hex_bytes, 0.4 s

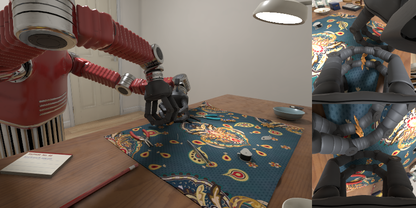R 32 208 529, 22 92 -33, 77 -37 -52, 0, tips 18 -5 131, 18 6 131, -18 5 131, -18 -5 131. L 60 201 577, -25 41 -88, -96 1 28, 0, tips 18 4 131, 18 -5 132, -18 -12 132, -18 11 130. Camera 222, 1 25 97, 100 -2 0

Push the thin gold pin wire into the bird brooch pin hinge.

80F7FB801800800800FF1800800800800800800800800800800800800800800800800800800FFB800800800800800800800800800800800800
